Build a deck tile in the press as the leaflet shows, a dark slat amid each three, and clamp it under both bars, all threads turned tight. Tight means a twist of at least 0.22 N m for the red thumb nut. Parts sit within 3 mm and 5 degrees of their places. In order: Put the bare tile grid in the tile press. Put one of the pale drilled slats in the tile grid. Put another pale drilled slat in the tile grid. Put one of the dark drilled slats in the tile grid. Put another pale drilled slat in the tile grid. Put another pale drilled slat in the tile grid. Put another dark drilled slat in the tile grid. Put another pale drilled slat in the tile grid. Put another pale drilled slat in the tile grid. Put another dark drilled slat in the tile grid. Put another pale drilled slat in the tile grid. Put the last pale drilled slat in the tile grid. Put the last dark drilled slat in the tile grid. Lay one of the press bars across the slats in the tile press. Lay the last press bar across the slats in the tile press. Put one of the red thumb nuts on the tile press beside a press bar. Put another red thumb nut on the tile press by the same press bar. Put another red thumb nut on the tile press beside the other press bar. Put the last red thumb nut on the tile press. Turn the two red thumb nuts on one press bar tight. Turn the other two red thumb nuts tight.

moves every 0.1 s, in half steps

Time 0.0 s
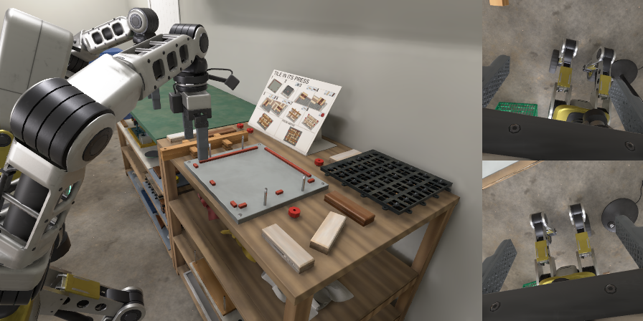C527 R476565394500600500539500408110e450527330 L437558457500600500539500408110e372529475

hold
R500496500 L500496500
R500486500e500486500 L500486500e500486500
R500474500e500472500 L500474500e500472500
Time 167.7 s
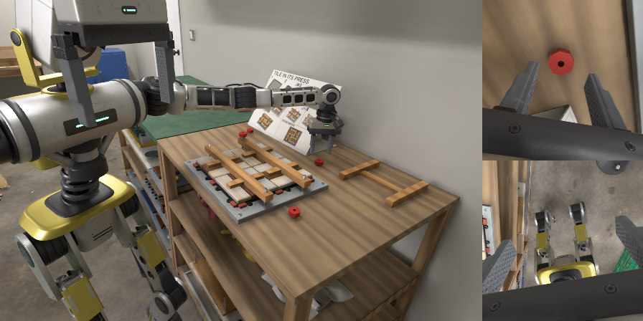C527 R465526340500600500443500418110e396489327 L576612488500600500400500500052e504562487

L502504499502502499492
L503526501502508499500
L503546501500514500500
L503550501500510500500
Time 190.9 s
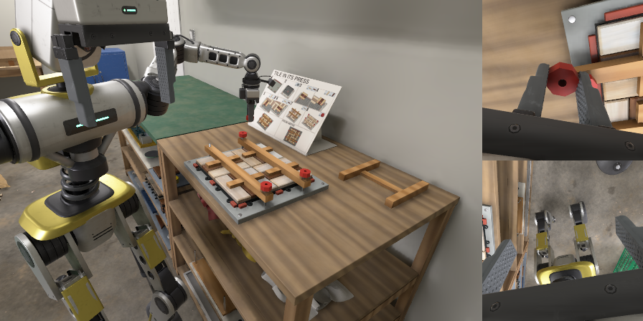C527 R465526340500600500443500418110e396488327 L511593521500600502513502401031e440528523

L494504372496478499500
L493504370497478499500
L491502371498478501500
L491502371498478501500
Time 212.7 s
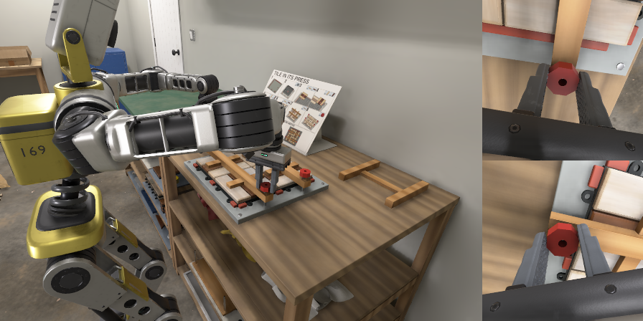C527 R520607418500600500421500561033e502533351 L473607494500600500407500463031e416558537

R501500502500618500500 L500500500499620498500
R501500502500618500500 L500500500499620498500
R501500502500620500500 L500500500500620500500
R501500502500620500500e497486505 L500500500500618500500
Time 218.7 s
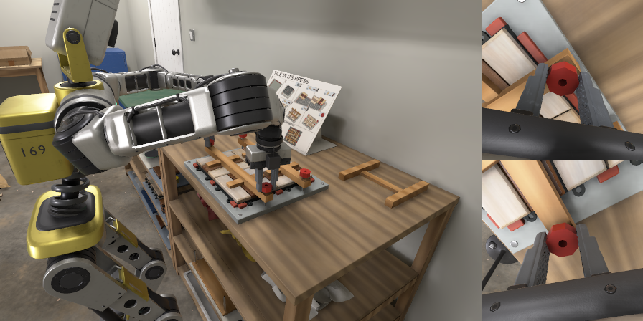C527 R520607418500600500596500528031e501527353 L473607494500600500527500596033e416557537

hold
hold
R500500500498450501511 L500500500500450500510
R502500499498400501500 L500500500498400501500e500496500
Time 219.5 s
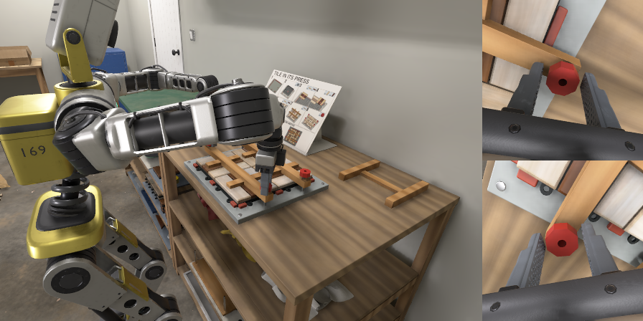C527 R520607418500600500516500599042e501531352 L473607494500600500423500564043e416557537

R500500500500382500500 L500500500500380500500
R500502500500382500500 L500500500500382500500e500498500
R500500500500382500500 L500500500500382500500
R500500500500382500500 L500500500500380500500
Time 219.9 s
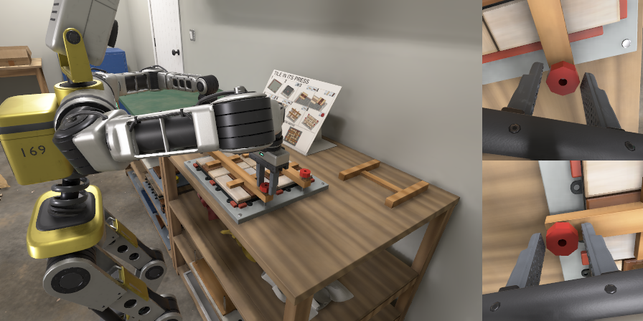C527 R520607418500600500433500574042e502533351 L473607494500600500402500480043e415557537

R500500500500382500500e501508497 L500500500498380501500
R500500500500382500500 L500500500500382500500
R500498500500380500500 L500500500500380500500e500500500
R500500500498380501500 L500500500500380500500
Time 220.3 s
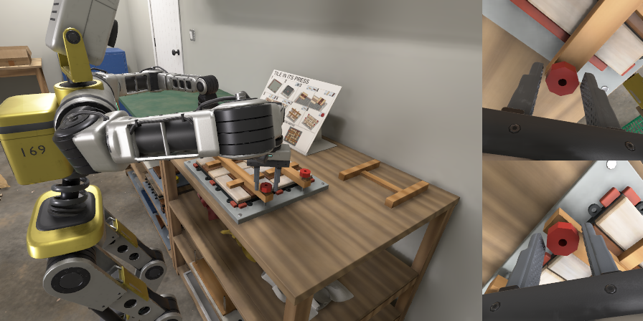C527 R520607418500600500400500494042e502535350 L473607493500600500455500411043e415558537

R500502500498382501500e501502504 L500500500500380500500
R500502500501382502500 L500500500500382500500
R500498500501382502500 L500500500498382501500e500498500
R500500500500382500500 L500500500498380501500
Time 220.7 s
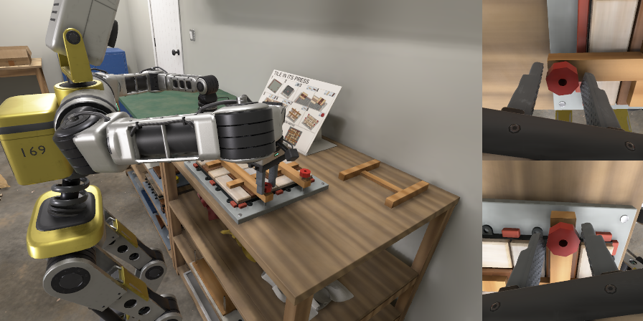C527 R520607418500600500441500419042e503537350 L473607494500600500541500409043e415559537

R500500500500382500500 L500500500500380500500
R500500500500382500500 L500500500500382500500
R500500500500382500500e500500500 L500500500500382500500
R500502500500382500500 L500500500500380500500
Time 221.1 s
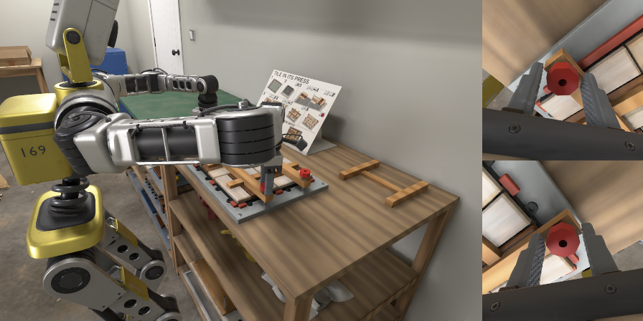C527 R520607418500600500526500403042e503539349 L473607494500600500597500475043e415560537

R500500500501380502500 L500500500500380500500
R500500500500398500480 L500500500498396501479e498502501
R500500500500480500500 L500500500500480500500
R500500500500566500500 L500500500500568500500
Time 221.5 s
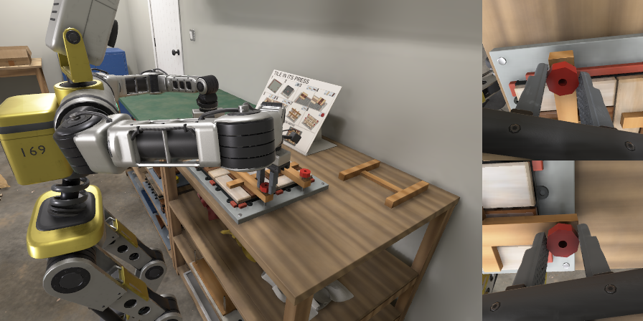C527 R520607418500600500561500421033e503540349 L473607494500600500599500514033e415561537

R500500500500608500500e499490503 L500500500500608500500
R500500500500616500500 L500500500500616500500e499490503
R500500500500616500500 L500500500500616500500
R500500500500616500500 L500500500500616500500
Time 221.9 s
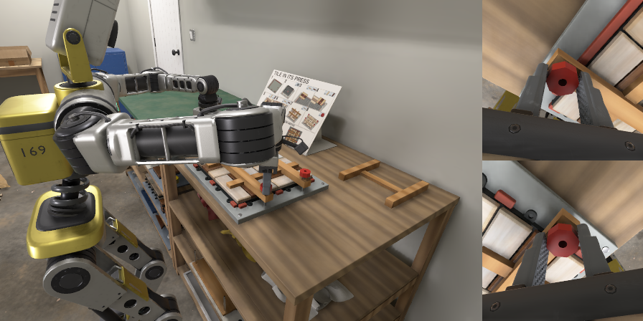C527 R520608418500600500480500402033e503538349 L473607494500600500575500434033e416559537

R500500500500616500500 L500500500500616500500
R501500502500616500500e499490504 L500500500499618498500
R501500502500616500500 L500500500499618498500
R501500502500616500500 L500500500499616498500e500494500
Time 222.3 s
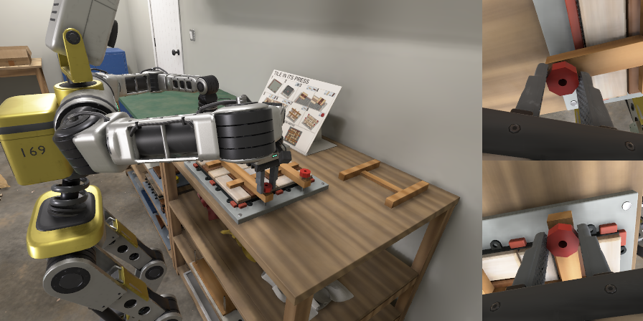C527 R520608418500600500412500453033e502537350 L473607494500600500497500400033e416559537

R501500502500614500500 L500500500499616498500
R501500502500614500500 L500500500499616498500
R501500502500616500500e498484507 L500500500500616500500
R501500502500616500500 L500500500500618500500e497492503
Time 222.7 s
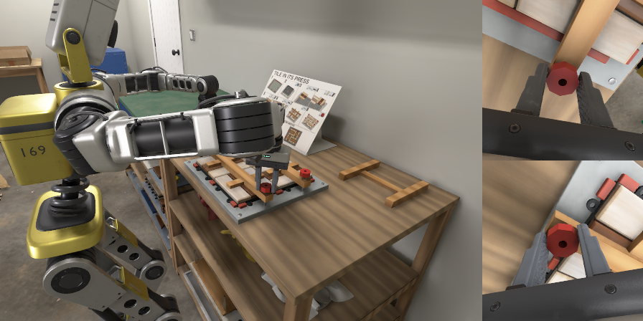C527 R520608418500600500407500536033e502535350 L473607494500600500422500438033e416559537

R501500502500616500500 L500500500500618500500
R501500502500616500500 L500500500500616500500
R501500502500616500500 L500500500500616500500
R503500501500606500510 L500500500500604500510
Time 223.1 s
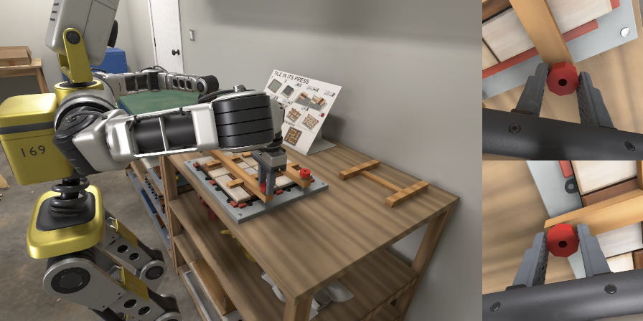C527 R520608418500600500467500594033e502533351 L473607494500600500402500519036e416558537

R503500501500548500509 L500500500500532500500e497494503
R503500501500488500500 L500500500500456500500
R500500500500460500500e501498502 L500500500500422500500
R499500498498454501500 L500500500500416500500
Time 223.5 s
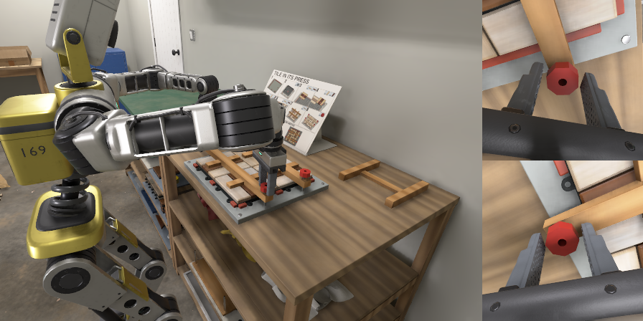C527 R520608418500600500461500592042e502533351 L473607494500600500400500490043e416557537

R498500501500452500500 L500500500500414500500
R500500500500456500500 L500502500500420500500
R500500500500474500500 L500500500500450500500
R500500500
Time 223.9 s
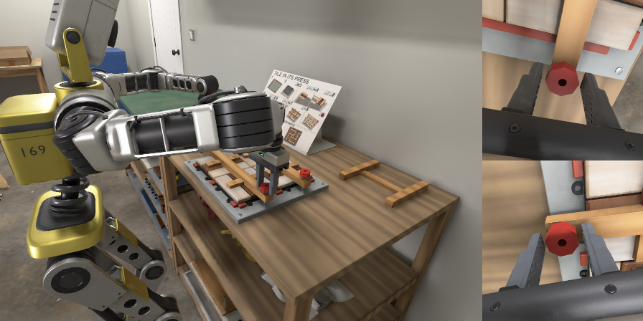C527 R520608418500600500439500579042e502533351 L473607494500600500415500448043e415558537

hold
hold
R499500498500514500480 L500500500500542500479
R497500499500530500500 L500500500500582500500
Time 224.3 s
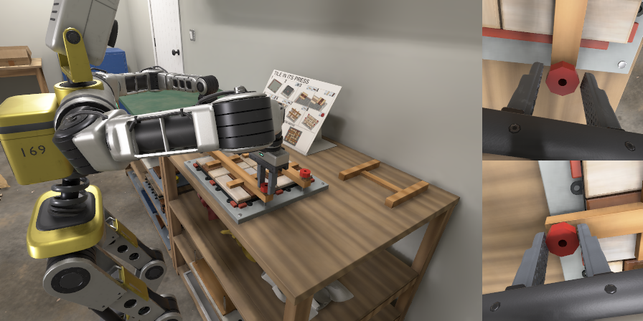C527 R520608418500600500445500583031e502533351 L473607494500600500406500466032e415558537

R497500499500536500500 L500500500500598500500
R498500501501532502511 L500500500500586500511e502494499
R498500501501506502500 L500500500500516500500
R500500500500478500500 L500500500500442500500
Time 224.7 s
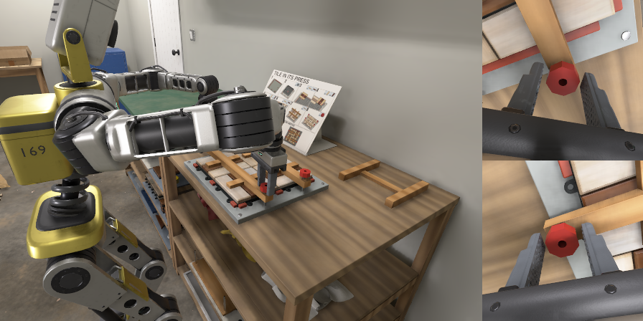C527 R520608418500600500455500589042e502533351 L473607494500600500400500497043e416558537

R500500500500466500500 L500500500500408500500
R500500500500468500500 L500500500500410500500
R500500500500480500500 L500500500500444500500
L500500500500480500500
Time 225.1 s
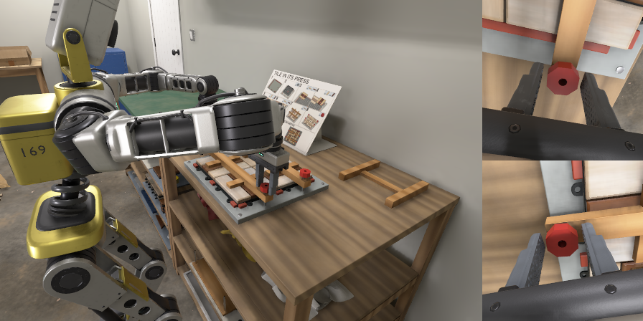C527 R520608418500600500439500579042e502534351 L473607494500600500415500448043e415559537

R500500500 L500500500500496500500
hold
hold
R500500500502508499500 L500500500500540500500e502492499
R502500499502516499500 L502500499500578500500
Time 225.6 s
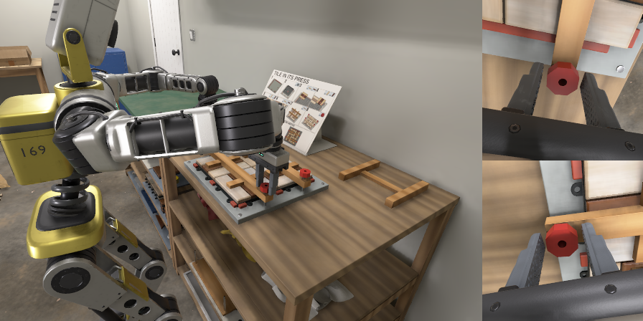C527 R520608418500600500441500581042e502534350 L473607494500600500410500457043e416558537

R502500499500518500500e498492501 L500500500500592500500
R500500500500518500478 L500500500500586500478
R500500500500512500500 L500500500500554500500
hold
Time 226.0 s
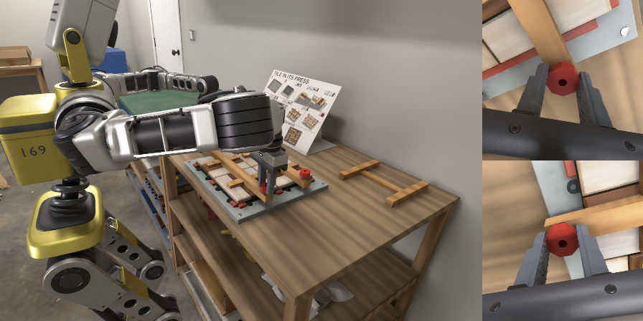C527 R520608418500600501451499587031e502533350 L473607494500600500401500513032e416558537

hold
R500500500500504500500 L500500500500506500500
R500500500500530500500 L500500500500536500500
R500500500500556500500 L500500500500568500500
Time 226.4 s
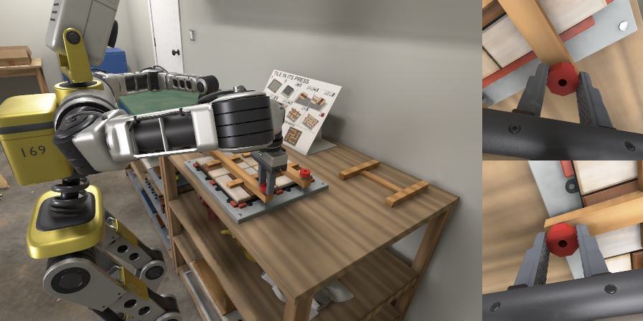C527 R520608418500600501455499589031e502533350 L473607494500600500402500519032e416558537

R500500500500566500500 L500500500500582500500e502490499
R500500500500568500500 L500500500500586500500
R500500500500570500500 L500500500500586500500
R500500500500570500500 L500500500500586500500
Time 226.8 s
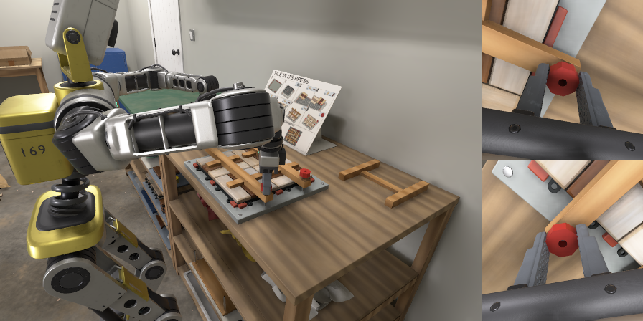C527 R520608418500600501510499600031e502532351 L473607494500600500437500578032e416557537

R499500498500570500500e497488503 L500500500500586500500
R499500498500570500500 L500500500500582500500
R499500498500560500500 L500500500500568500500
R499500498500546500500 L500500500500550500500
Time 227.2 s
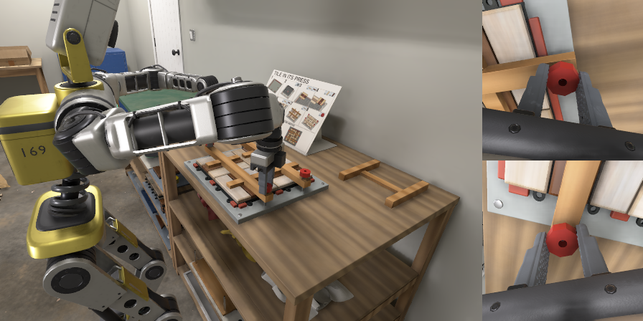C527 R520608418500600500555499584031e501530352 L473607494500600500490500599031e416557537

R499500498500528500500 L500500500500528500500
hold
hold
R499498498501504502515 L500498500500502500515
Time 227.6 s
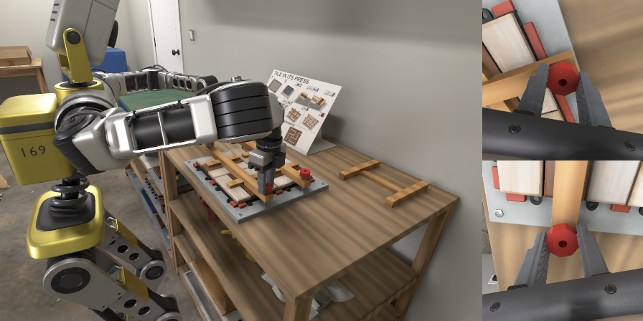C527 R520608418501600500563499578031e501530352 L473607494500600500501500600031e416557537

hold
R499498498500504500500
hold
hold
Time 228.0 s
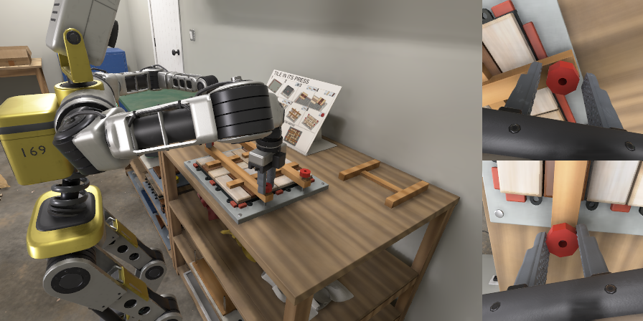C527 R520608418500600500564500577033e501530352 L473607494500600500502500600046e416557537

hold
hold
hold
R503478503500490500504 L503474501500486500504
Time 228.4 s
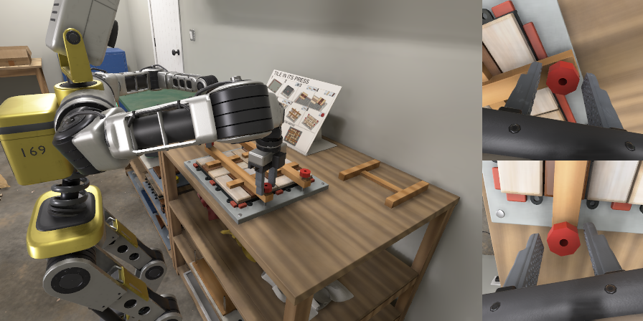C527 R520607418500600500565500576046e501530351 L473607494500600500502500600046e416557537

R508460504500476500500 L505452503500468500500
R513464507500456500500 L513460507500440500500e508478498
R514478510500440500500 L518480511500412500500e508482498
R518488511500426500500 L521494514500396500500
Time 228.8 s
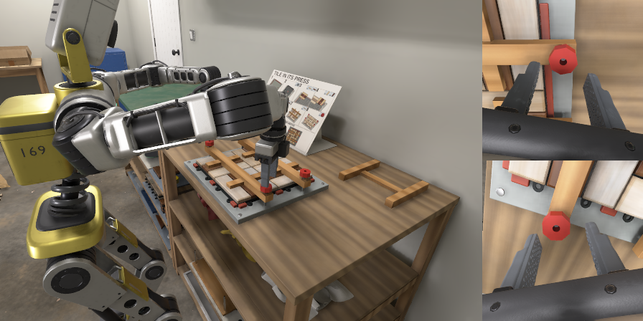C527 R522600419500600500539499592050e501529352 L475600495500600500459500591050e417553537

R521494512500418500500e507506515 L521498512500392500500
R521498514500416500500e507504517 L521500512500392500500
R521500514500414500500e507510517 L521502512500392500500
R523502512499414498500e507514515 L521502512500392500500
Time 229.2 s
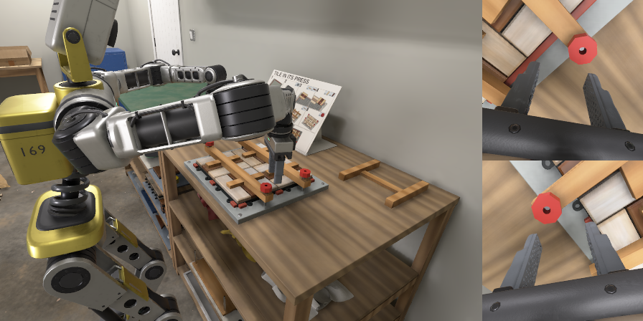C527 R526600422500600500477500597050e502531355 L480599498500600500406500533050e419552536

R523500512499414498500e507514515 L521500512500392500500
R521500514500414500500e505510517 L521500512500392500500
R519500515500412500500e505510517 L521500512500392500500
R521500514500412500500e505512517 L521500514500392500500
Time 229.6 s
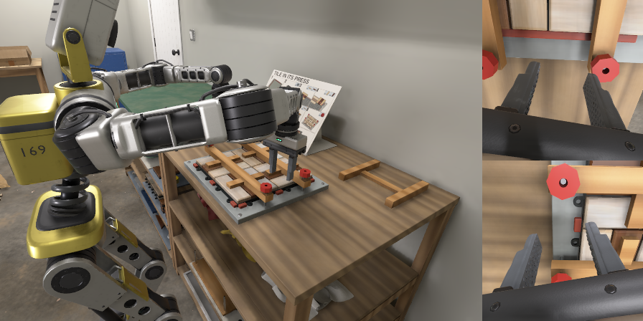C527 R531600425500600500428500570050e504533359 L484600500500600500407500463050e421552534

R521500514500414500500e503508518 L521500514500392500500
R523500514500414500500 L521500512500392500500
R521500514500414500500 L521500512500392500500
R521500512502414499500 L521500512500392500500
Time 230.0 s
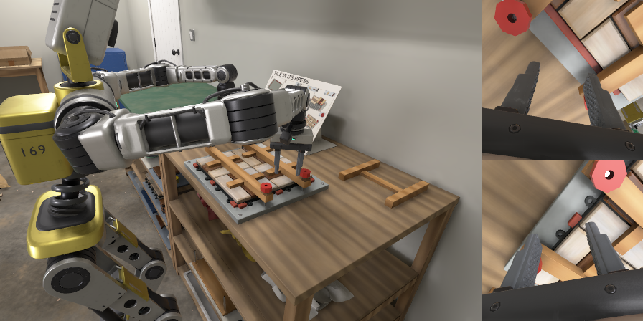C527 R536600428500600500400500504050e505536364 L489599503500600500472500404050e424552533

R521500512501412497500 L521500512500392500500
R521500514499412498500 L521500512500392500500
R521500514500414500500 L521500512500392500500e514496491
R523500514500414500500 L521500512500392500500e512494492
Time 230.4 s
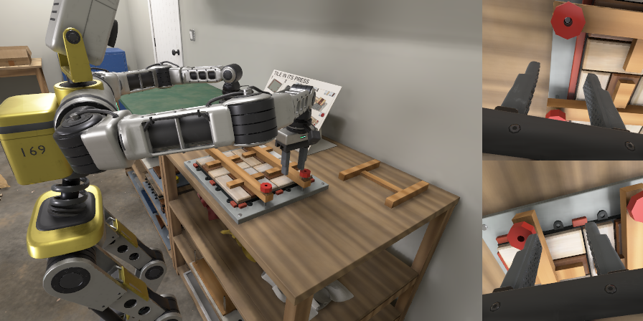C527 R540599431500600500414500449050e505538368 L493600506500600500542500409050e426553531

R523500512500414500500 L523498512502392499500e515500489
R521498514500412500500 L521500512502390499500
R521500514499412498500 L521502512500390500500
R521502514499414498500 L521502512500392500500
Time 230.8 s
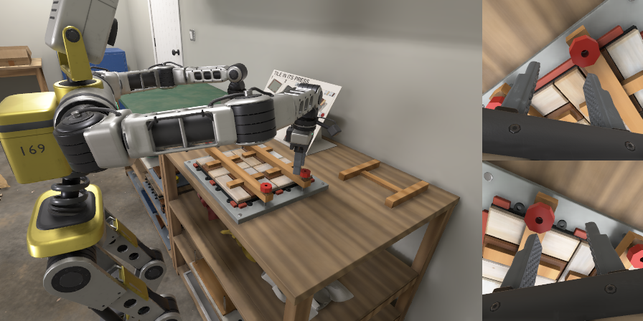C527 R545599434500600500471500404050e506540374 L498600509500600500598501479050e430553529

R521500512500418500500 L521500512500394500500
R518500511500422500500 L521500512499396498500e512490492
R518500511500428500500 L519500513502400499500
R516500510500440500500 L516498510502418499500
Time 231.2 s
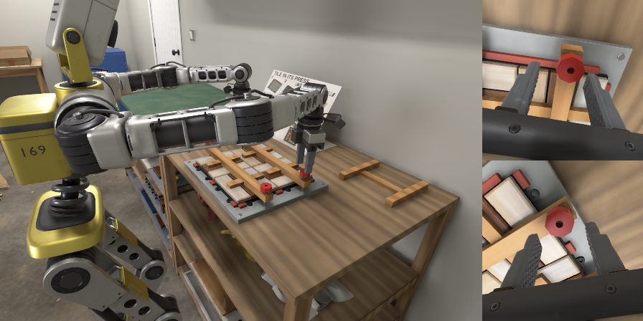C527 R550600437500600500528500404050e505543380 L503600512500600500584500554050e433553526

R511500507500454500500 L513498507500438500500
R505500503499474498500 L506500505499466498500
hold
L500500500500500500500
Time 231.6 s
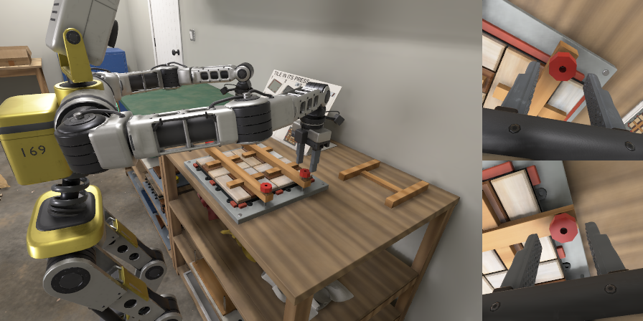C527 R551600438500600500549500413050e505543382 L504600513500600500565500576050e434553526

hold
hold
R500510500501500502492 L500508500500500500492
R501520497 L500518500
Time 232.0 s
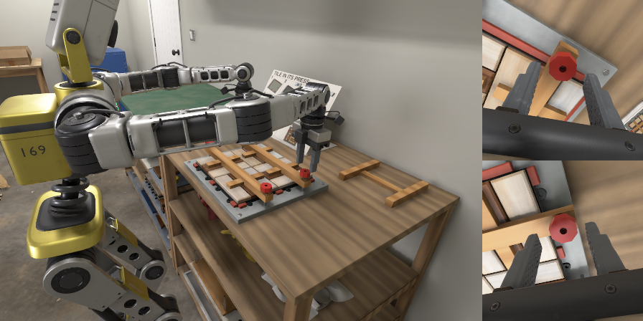C527 R551600437500600500549500413050e505544382 L504600513500600500565500576049e434553525

R502526499 L500526500
R500526500 L498528501
R498522501 L498522501
R500516500 L500514500
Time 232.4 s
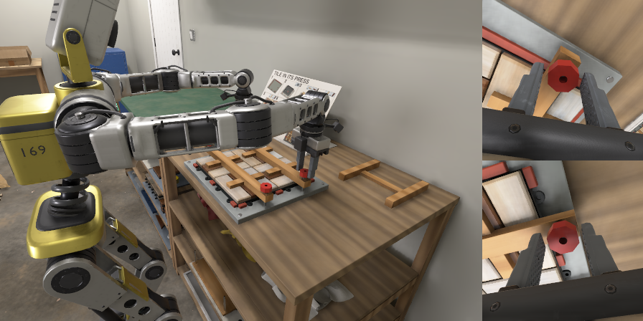C527 R551606437500600500549501413042e505546382 L504605513500600500565500576042e433556526

L500508500
R500502500 L500504500
hold
hold
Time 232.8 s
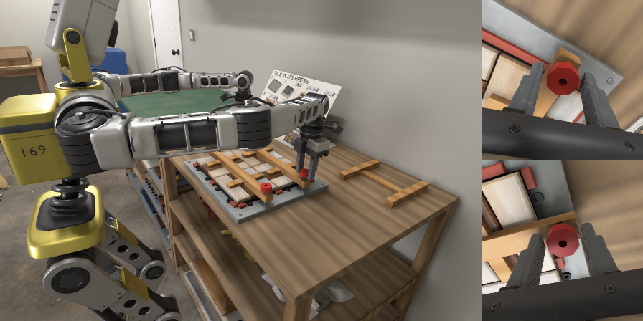C527 R551607437500600500549500413042e505547382 L504606513500600500565500576042e433556526

R500500500500546500480 L500500500500546500480e498494501
R499500498500592500500 L500498500502592499500
R499500498500610500500 L500500500502608499500
R500500500500610500500 L500500500500610500500
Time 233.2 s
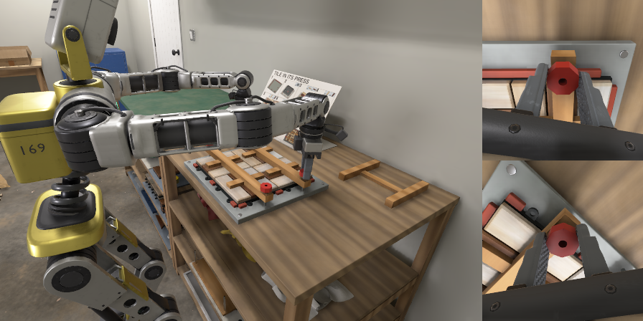C527 R551607437500600500486500401032e505546382 L504606513500600501598500522033e433556526

R500500500500610500500 L500500500500610500500e497492503
R500500500500610500500e498492501 L501498502500610500500
R500500500500610500500 L501498502500610500500
R500500500500610500500 L501498502500610500500
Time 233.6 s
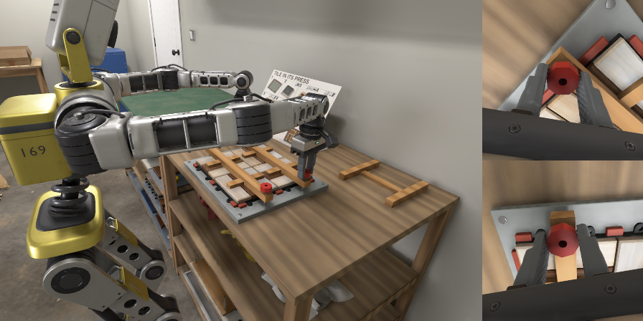C527 R551607437500600500418500443032e505545382 L504606513500600500582500443033e433555526

R500500500500612500500 L500500500500610500500
R500500500500612500500 L500500500500610500500
R501500502500610500500 L502500499500610500500e500492500
R501500502500610500500 L502500499500610500500
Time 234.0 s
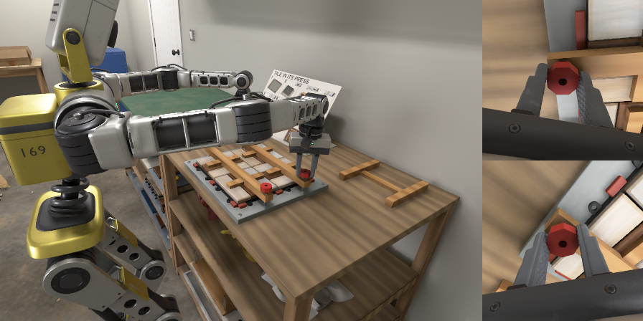C527 R551607437500600500403500522032e505544382 L504607513500600500514500401033e433554526

R501500502500610500500 L502500499502610499500
R501500502500610500500e499492504 L502500499502610499500
R503500501502610499500 L502500499502610499500
R503500501502612499500 L502498499502610499500
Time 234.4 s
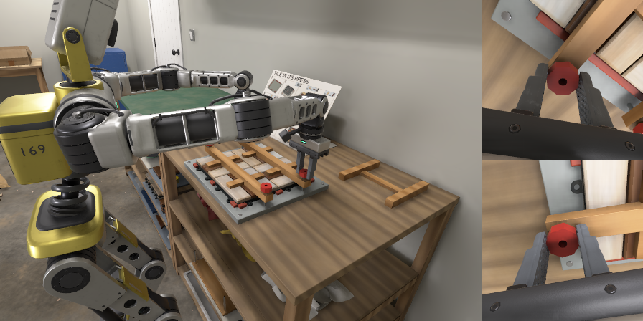C527 R551607437500600500450500587032e505543382 L504607513500600500437500423033e433554526

R503500501500612500500 L502498499502610499500
R503500501502610499500 L502498499502610499500
R502500499502610499500e499488503 L502498499502610499500e499492498
R502500499500612500500 L501500497502610499500
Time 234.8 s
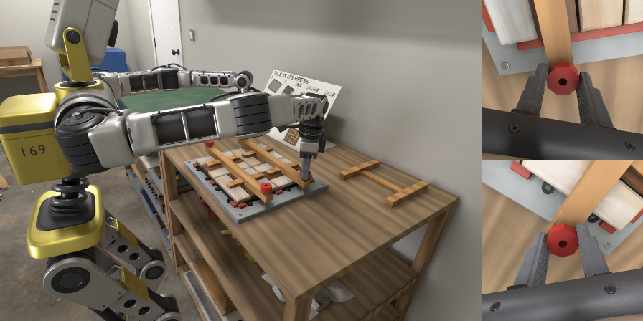C527 R551607437500600500521500598032e505541383 L504607513500600500401500484033e433554526

R502500499502612499500 L499500498502610499500
R502500499502610499500 L499500498500610500500
R502500499500610500500 L499500498500610500500e501492502
R502500499500610500500 L499500498500610500500
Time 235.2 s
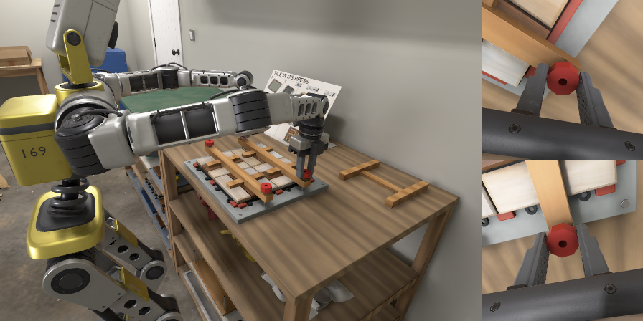C527 R551607437500600500586500551031e504541383 L504607513500600500421500561033e433553526

R501500497500610500500e499488503 L499500498500610500500
R501500497500594500511 L499500498500596500510
R501500497500516500500 L499500498500516500500
R500500500500430500500 L498500501500428500500
